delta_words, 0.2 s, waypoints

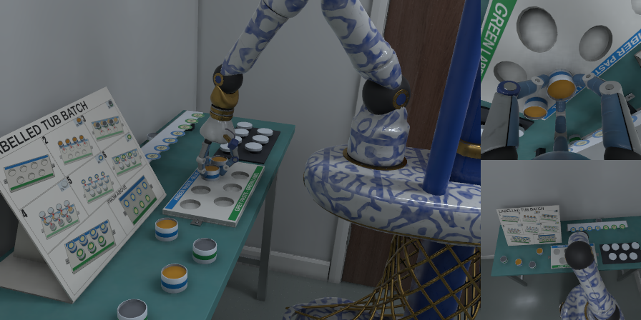R -47 538 1168, -13 99 3, -99 -13 6, 43, tips 0 -29 146, 26 15 146, -26 15 146. Base. Camera 578, 2 40 92, 100 -6 0

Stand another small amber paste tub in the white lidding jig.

R down 5 tipaway 0 close 15t500502499i497498499m503499499
